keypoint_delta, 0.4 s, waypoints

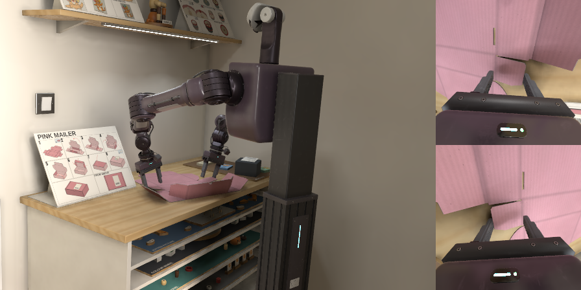R -11 542 2121, -22 96 -19, -74 -29 -61, 65. L -258 541 1916, 23 96 19, -74 29 -61, 65. Base. Camera 569, 1 18 98, 100 -7 0

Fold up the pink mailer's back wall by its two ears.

R505476505465496471479474483 L496477496535496529521474517 B500500500
